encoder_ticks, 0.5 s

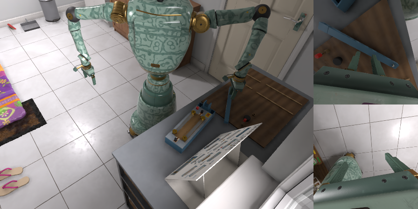R joints -25 85 -49 98 43 -17 88, 102 -523 682, 0 0 -100, -56 -83 0, 110. L joints 20 110 -57 121 98 -47 -50, 269 500 894, 7 -2 -100, -99 -13 -6, 34. Torso joints 345. Base. Camera 1270 193 1798, -67 -10 -73, -19 98 3
1766,3020,1489,3163,2532,1850,3052,110,2281,3297,1400,3422,3164,1511,1482,34,345,0,0,2048

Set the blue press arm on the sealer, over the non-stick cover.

1766,3020,1489,3162,2533,1850,3051,110,2289,3244,1466,3392,3198,1396,1109,34,345,0,0,2048
